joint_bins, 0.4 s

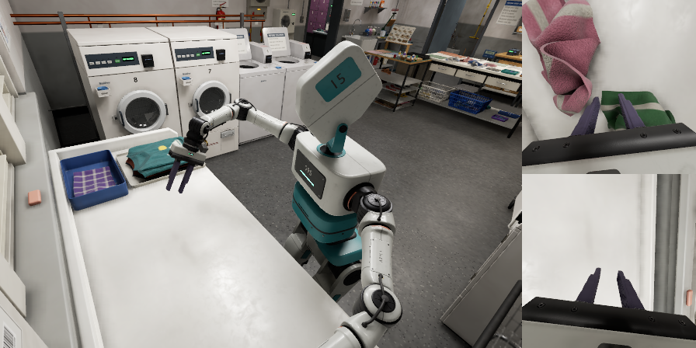R joints 110 50 -100 94 -85 63 -52, 602 -205 1061, 47 27 -84, 86 6 50, 39. L joints 82 55 -80 46 -96 90 -89, 531 556 893, -1 0 -100, -98 -19 1, 45. Torso joints 355. Base. Camera 627 686 1731, -33 -76 -57, -93 36 6

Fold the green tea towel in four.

128 128 128 128 128 128 128 78 125 118 126 111 128 126 91 90 128 128 128 128
